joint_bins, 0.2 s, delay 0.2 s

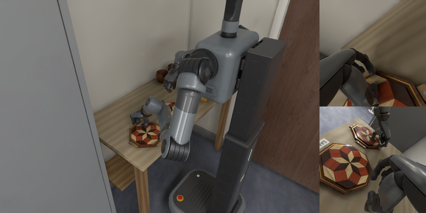R joints 24 65 -51 127 77 -50 -32, 408 -110 94, 0 1 -100, 8 100 0, 13, tips 17 26 108, 26 67 109, 6 44 75, -13 40 67. L joints -16 42 -40 123 -14 -62 64, 398 202 20, 1 1 -100, -99 -13 -1, 9, tips 17 -28 108, 25 -62 109, 6 -45 64, -13 -42 57. Torso joints 753. Base. Camera -315 878 868, 52 -62 -59, -77 -64 -1

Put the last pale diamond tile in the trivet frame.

128 128 128 128 128 128 128 34 128 128 128 128 128 128 128 128 128 128 128 128 128 128 128 128 128 128 128 35 128 130 128 128 126 128 128 128 129 128 128 128 128 128 128 128
